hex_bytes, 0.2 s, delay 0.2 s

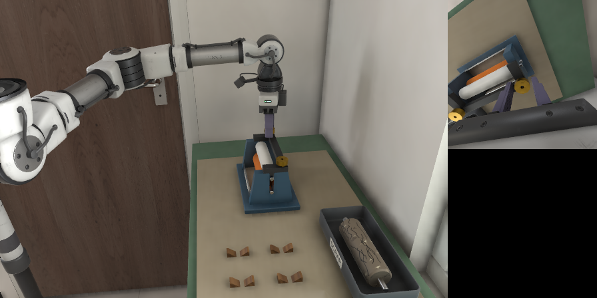R 107 436 908, 1 100 1, 18 -1 98, 38. Base. Camera 583, -2 48 88, 100 5 0

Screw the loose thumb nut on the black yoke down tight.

8017FF8007F77EC2E0A70800800800
